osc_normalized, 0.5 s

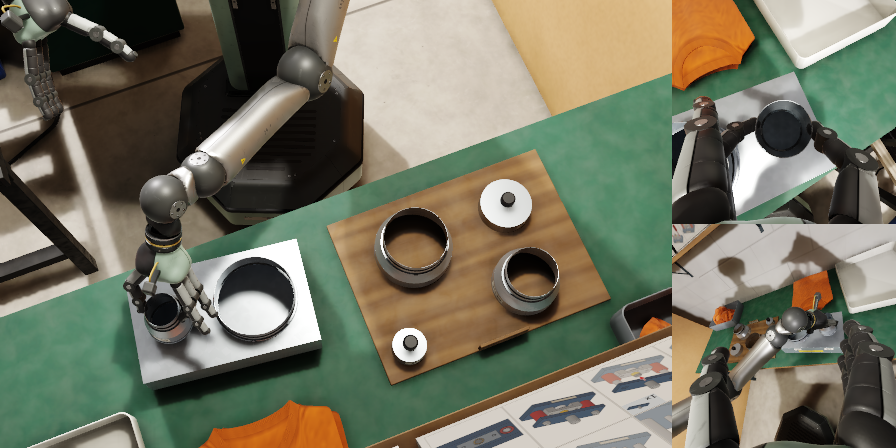R 481 -159 499, 66 57 -50, 44 -82 -36, 126, tips 0 -75 145, 23 74 147, 0 74 147, -23 74 147. L 749 -88 167, 58 -12 -81, -19 -98 1, 54, tips 0 36 144, 23 -84 143, 0 -35 146, -23 -84 143. Base. Camera 1100 238 1642, -33 -2 -94, -3 100 -1

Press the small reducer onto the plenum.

[0.000, 0.000, 0.000, 0.003, -0.004, 0.000, -1.00, 0.000, 0.000, 0.000, 0.000, 0.000, 0.000, 0.000, 0.000, 0.000, 0.000, 0.000, 0.000, 0.003, 0.000, -0.082, 0.000, 0.000, 0.000, 0.39, 0.000, 0.000, 0.000, 0.000, 0.000, 0.000, 0.000, 0.000, 0.000, 0.000, 0.000, 0.000, 0.000, 0.000, 0.000]
